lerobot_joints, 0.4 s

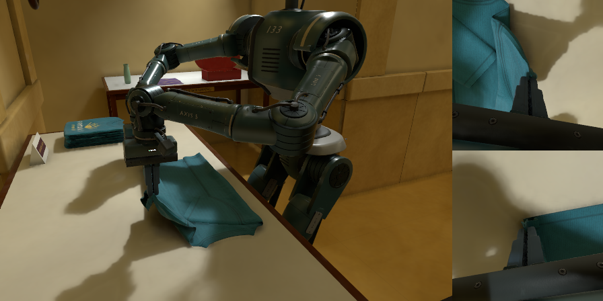R joints 79 35 -102 93 77 -72 -28, 474 -154 34, 3 -1 -100, -100 1 -3, 3. L joints 63 37 -65 89 67 -95 -46, 512 196 102, 4 -1 -100, 100 -3 4, 2. Torso joints 417. Base. Camera 623 878 465, -37 -85 -37, -92 40 -1
{"right_j1.pos": 78.9, "right_j2.pos": 34.7, "right_j3.pos": -102.3, "right_j4.pos": 92.8, "right_j5.pos": 77.3, "right_j6.pos": -71.9, "right_j7.pos": -27.8, "right_grip.pos": 3, "left_j1.pos": 62.7, "left_j2.pos": 36.9, "left_j3.pos": -65.0, "left_j4.pos": 89.3, "left_j5.pos": 66.9, "left_j6.pos": -95.1, "left_j7.pos": -45.5, "left_grip.pos": 2, "t1.pos": 417.5, "forward.pos": 0.0, "left.pos": 0.0, "turn_left.pos": 0.0}

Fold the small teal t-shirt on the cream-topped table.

{"right_j1.pos": 78.7, "right_j2.pos": 33.4, "right_j3.pos": -102.4, "right_j4.pos": 89.6, "right_j5.pos": 79.5, "right_j6.pos": -72.2, "right_j7.pos": -30.1, "right_grip.pos": 0, "left_j1.pos": 62.8, "left_j2.pos": 33.8, "left_j3.pos": -66.0, "left_j4.pos": 82.1, "left_j5.pos": 66.3, "left_j6.pos": -93.7, "left_j7.pos": -49.0, "left_grip.pos": 0, "t1.pos": 418.1, "forward.pos": 0.0, "left.pos": 0.0, "turn_left.pos": 0.0}
